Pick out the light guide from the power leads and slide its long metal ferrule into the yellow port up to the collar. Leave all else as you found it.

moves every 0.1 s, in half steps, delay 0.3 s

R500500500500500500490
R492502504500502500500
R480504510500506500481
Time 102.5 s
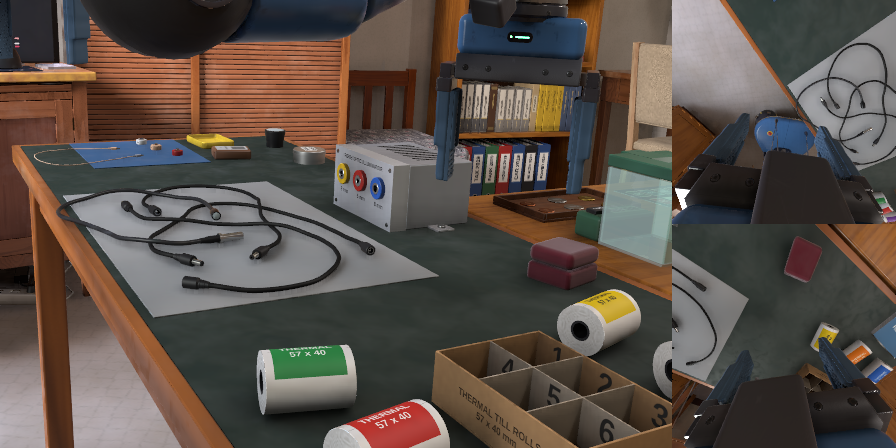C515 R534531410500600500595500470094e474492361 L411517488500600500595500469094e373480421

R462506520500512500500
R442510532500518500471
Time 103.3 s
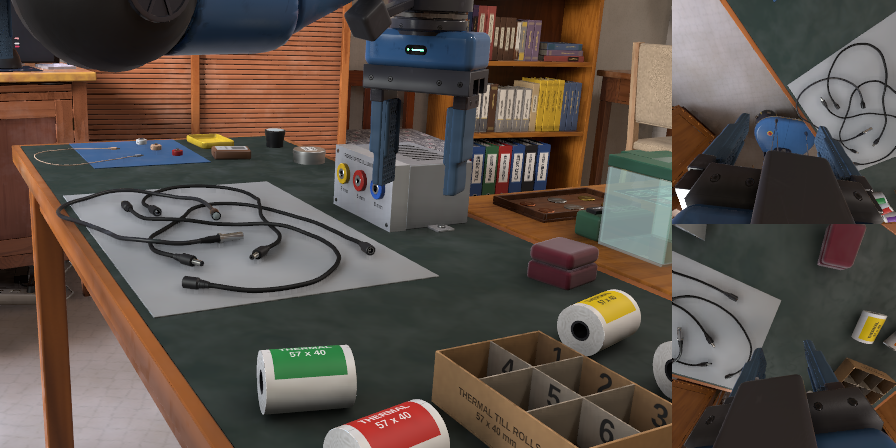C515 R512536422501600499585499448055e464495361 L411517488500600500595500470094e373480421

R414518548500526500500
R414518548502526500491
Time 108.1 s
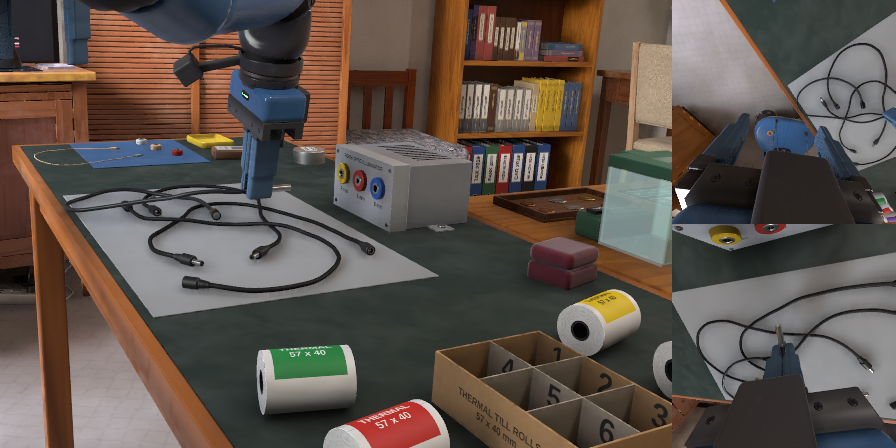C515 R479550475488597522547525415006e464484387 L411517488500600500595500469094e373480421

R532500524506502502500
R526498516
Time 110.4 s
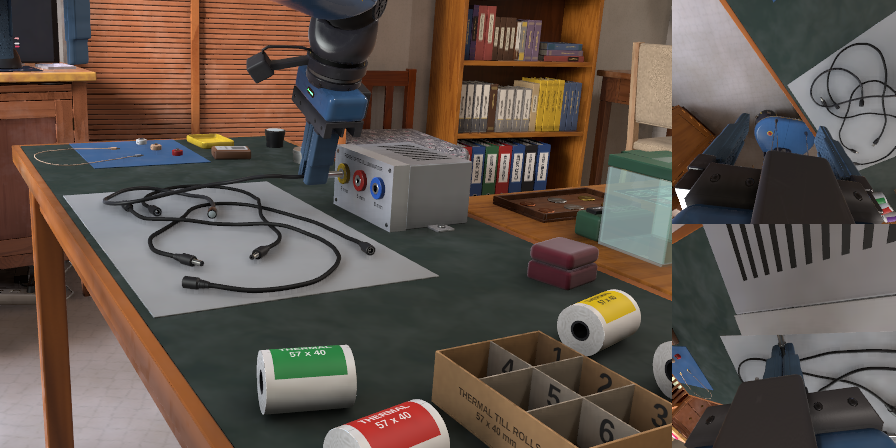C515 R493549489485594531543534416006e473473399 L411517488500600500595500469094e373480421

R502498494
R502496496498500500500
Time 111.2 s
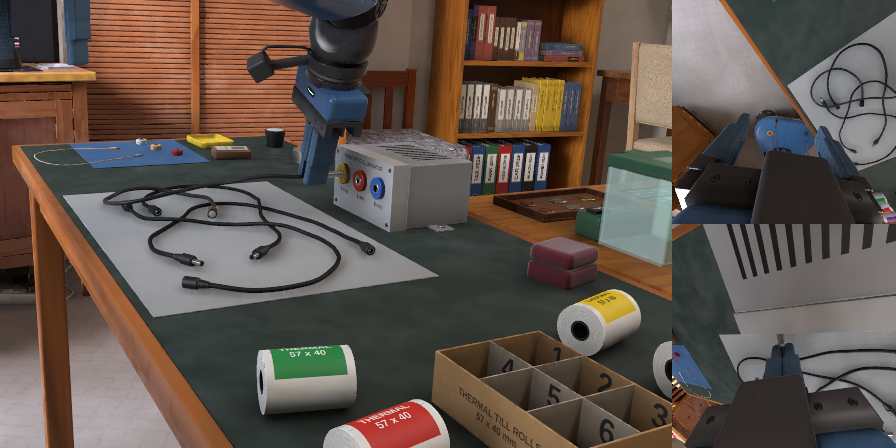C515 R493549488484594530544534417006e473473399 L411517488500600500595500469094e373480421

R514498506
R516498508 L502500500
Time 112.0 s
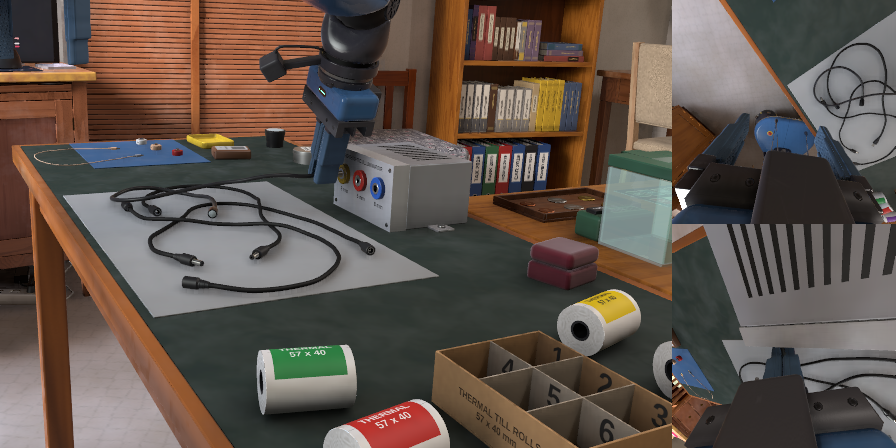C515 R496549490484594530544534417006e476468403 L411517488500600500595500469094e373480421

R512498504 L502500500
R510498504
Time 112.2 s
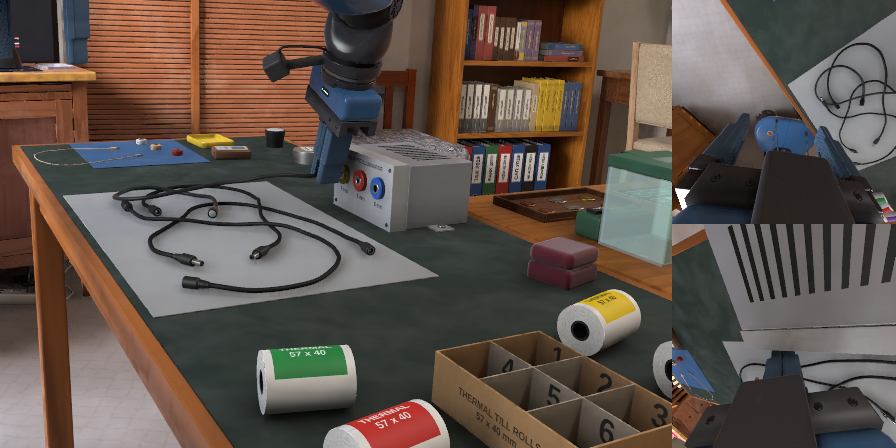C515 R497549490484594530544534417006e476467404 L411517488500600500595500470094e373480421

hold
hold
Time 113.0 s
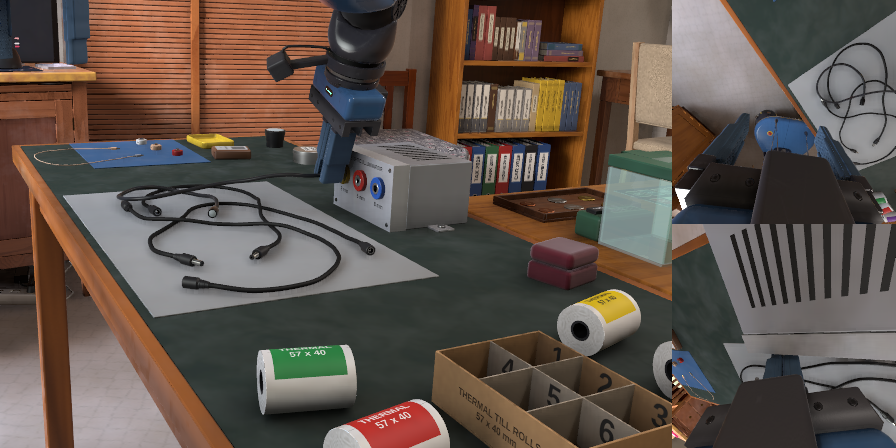C515 R497549491484594530543534417006e477465405 L411517488500600500595500469094e373480421

R506500502
R508500502
hold
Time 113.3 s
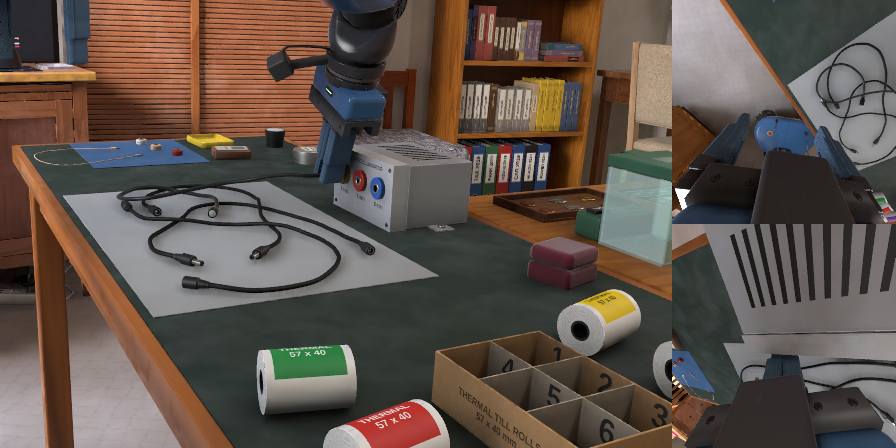C515 R497549491483594530543534417006e477465405 L411517488500600500595500469094e373480421

hold
hold
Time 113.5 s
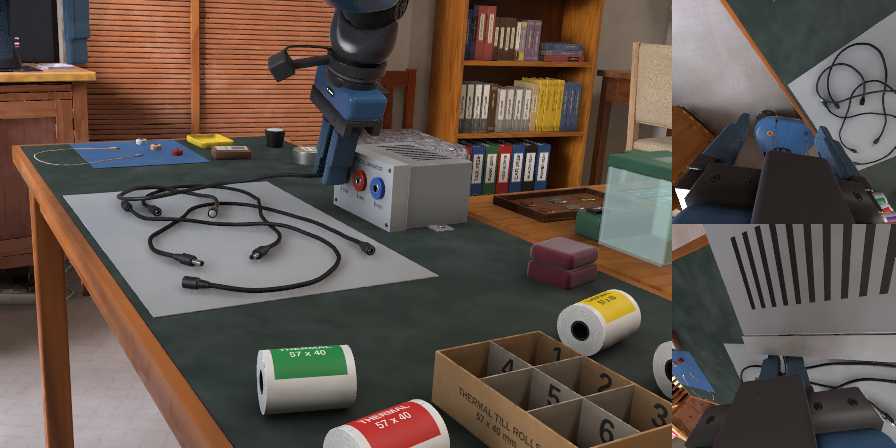C515 R498549491484594530544534417028e478464406 L411517488500600500595500469094e373480421

R498498500
hold
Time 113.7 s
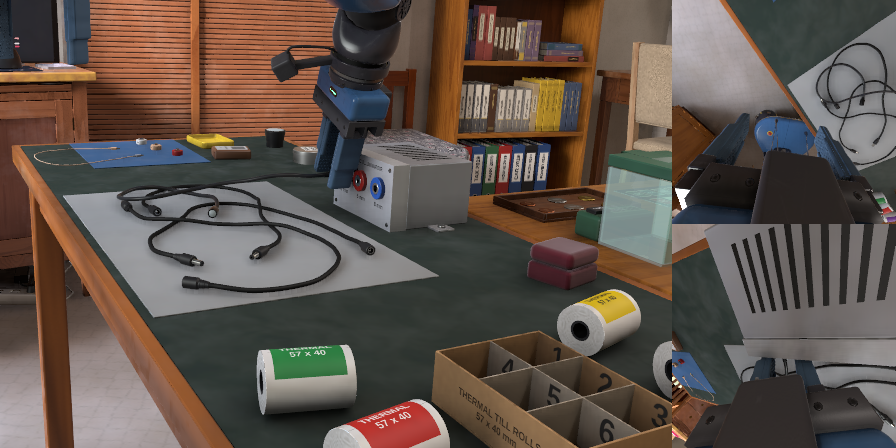C515 R499549491483594530543534417030e478464406 L411517488500600500595500469094e373480421

hold
hold
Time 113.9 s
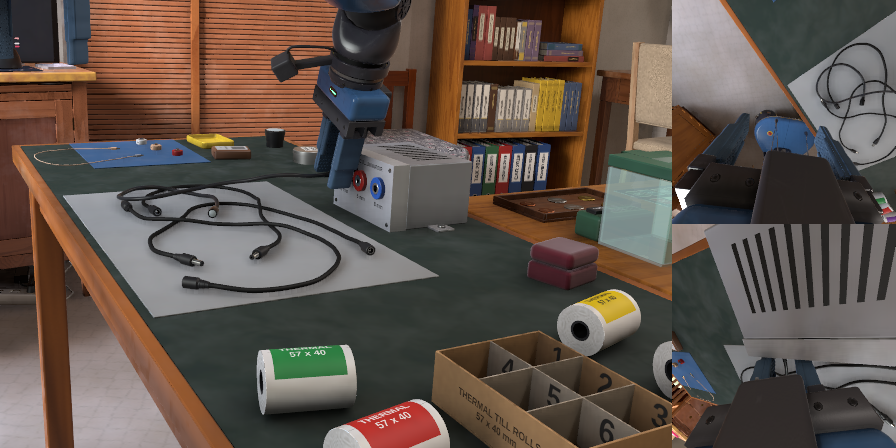C515 R498549491484594530543534417030e478464406 L411517488500600500595500470094e373480421

hold
R498500498
R498496496
R498486494
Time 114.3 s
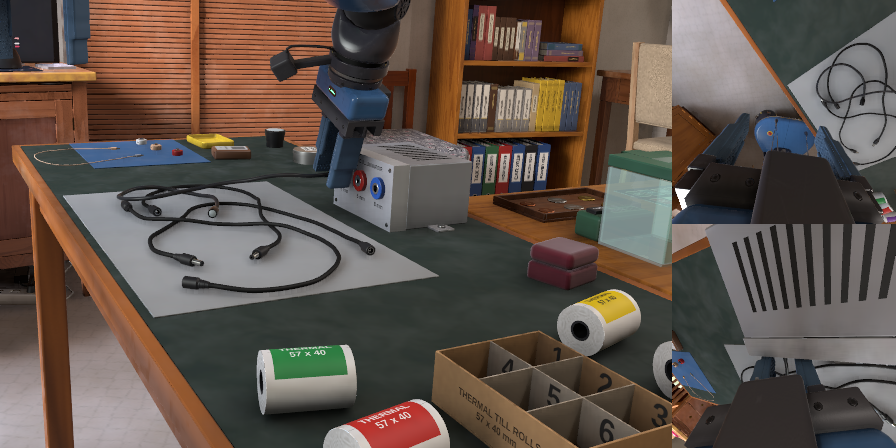C515 R498549491483594530543534417030e478464406 L411517488500600500595500470094e373480421

R498472488
R494454482
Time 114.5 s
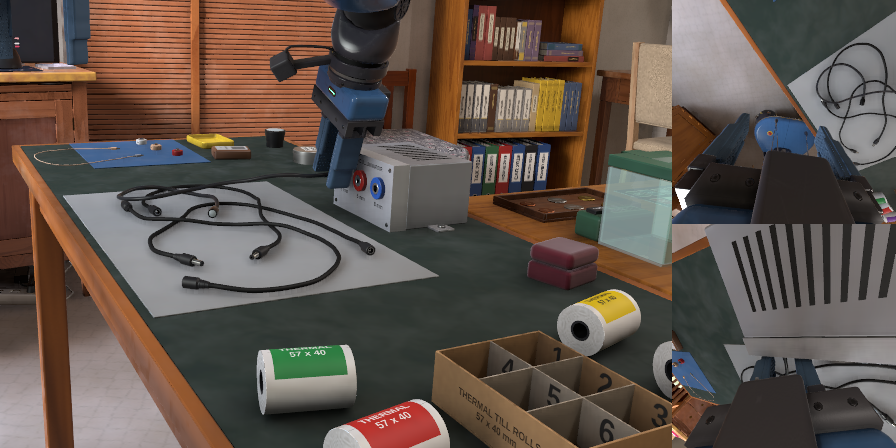C515 R498549491484594530543534417030e478465405 L411517488500600500595500470094e373480421

R486440480
R478436482
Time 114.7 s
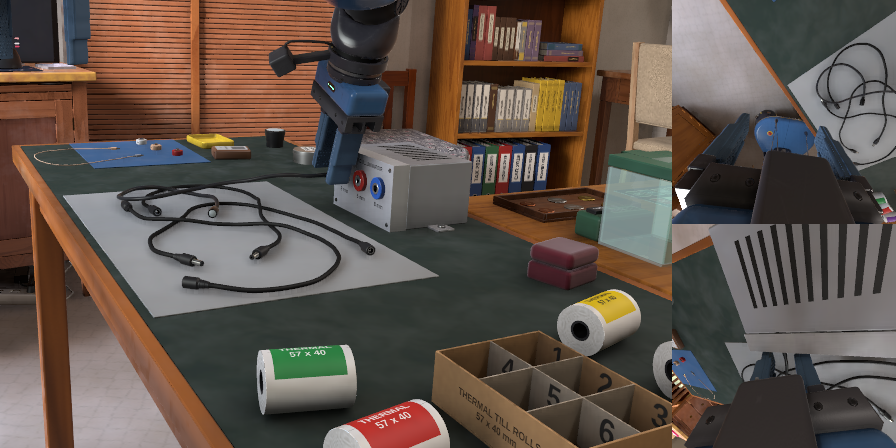C515 R498546490484594530544534417030e476469402 L411517488500600500595500469094e373480421

R476444486500500500500
R482460490
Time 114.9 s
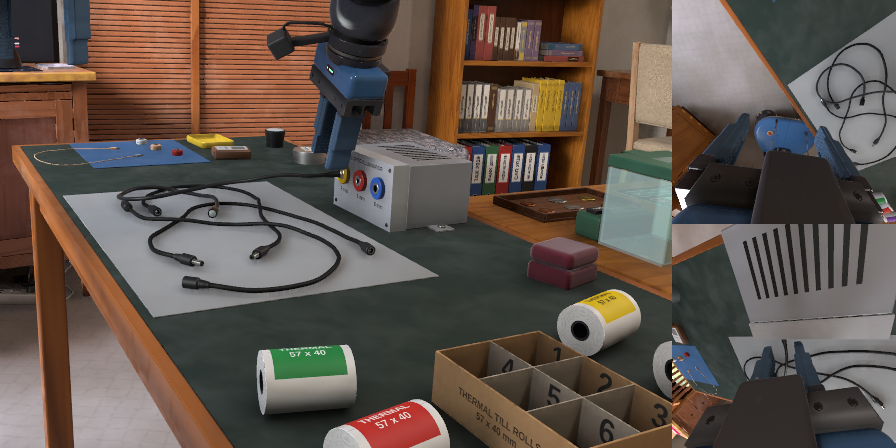C515 R497539488484594530543534417030e474474397 L411517488500600500595500469094e373480421

R490476496500500500500
R496490498
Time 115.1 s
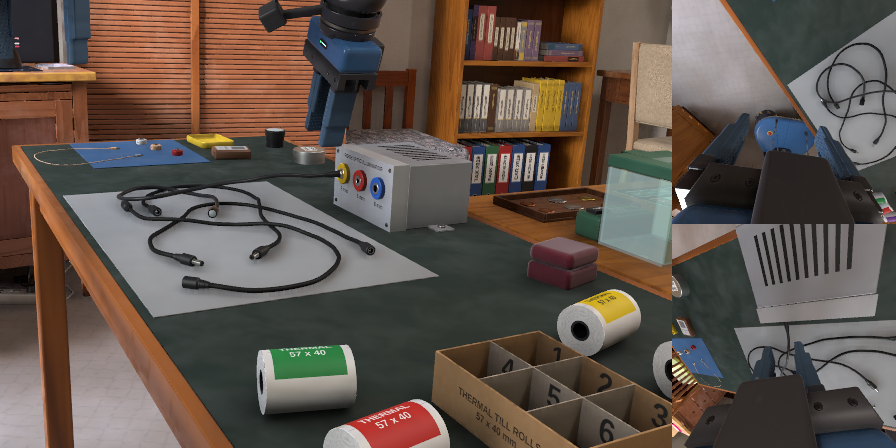C515 R494533486484594530543534417030e472477395 L411517488500600500595500469094e373480421

hold
hold
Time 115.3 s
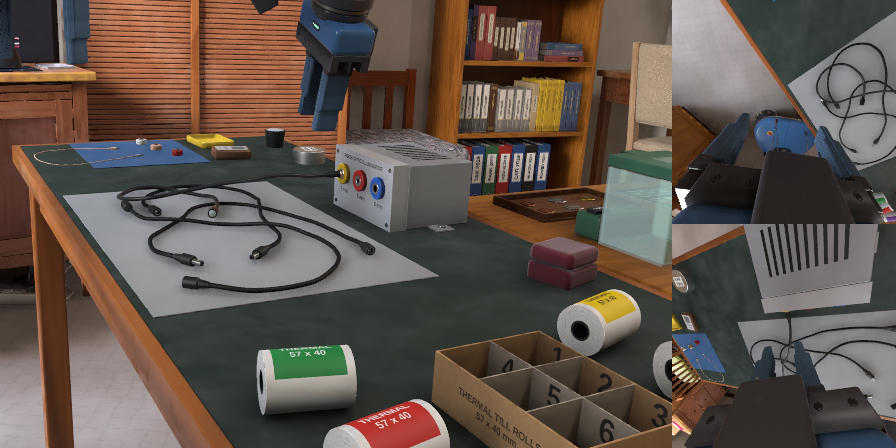C515 R493530485484594530543534417030e471478394 L411517488500600500595500469094e373480421

hold
hold
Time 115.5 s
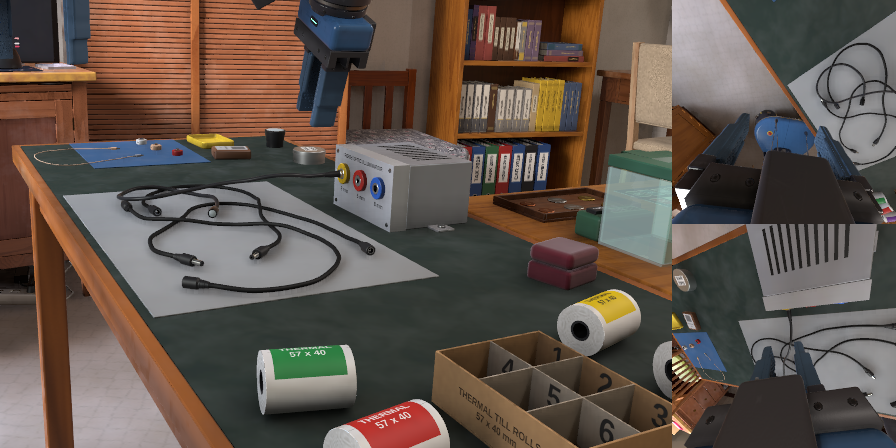C515 R493530485484594530543534417030e471478394 L411517488500600500595500469094e373480421

hold
hold
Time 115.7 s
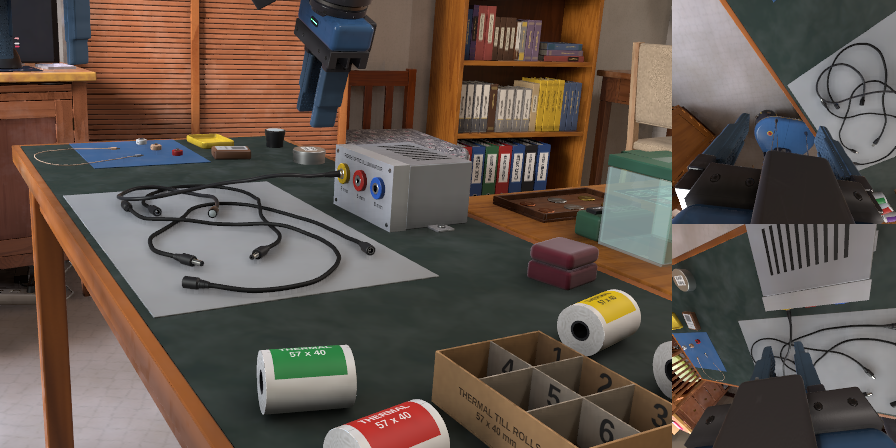C515 R493530485484594530543534417030e471478394 L411517488500600500595500469094e373480421

hold
hold
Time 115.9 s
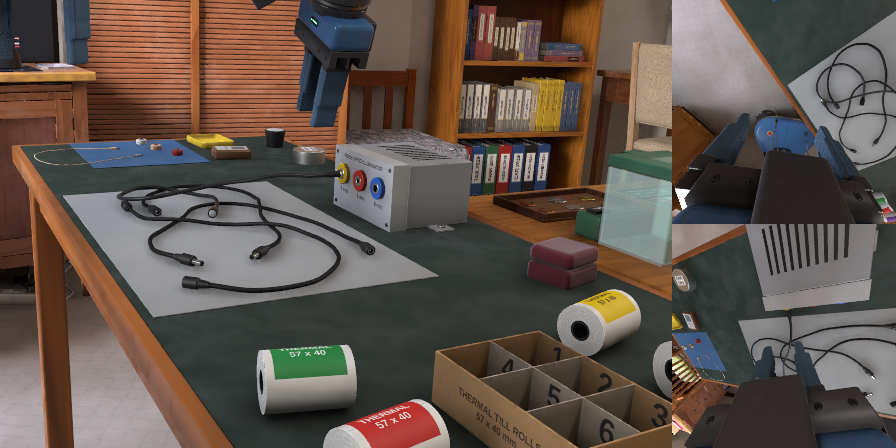C515 R493530485484594530543534417030e471478394 L411517488500600500595500469094e373480421

hold
hold
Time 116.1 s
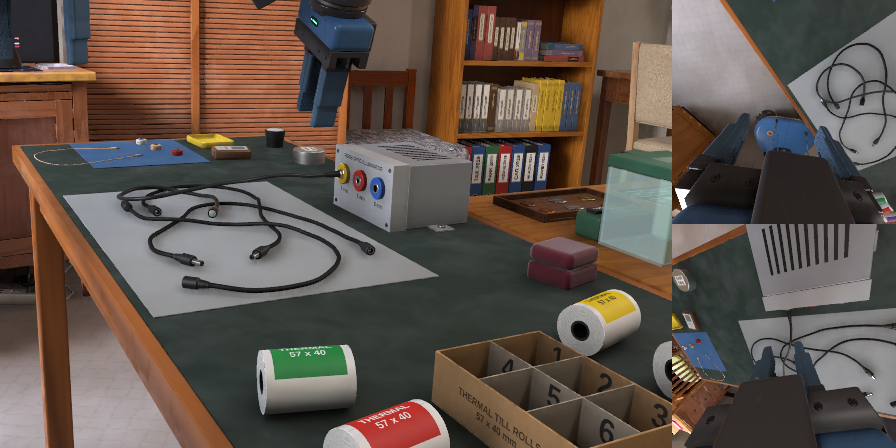C515 R493530485484594530543534417030e471478394 L411517488500600500595500469094e373480421

done
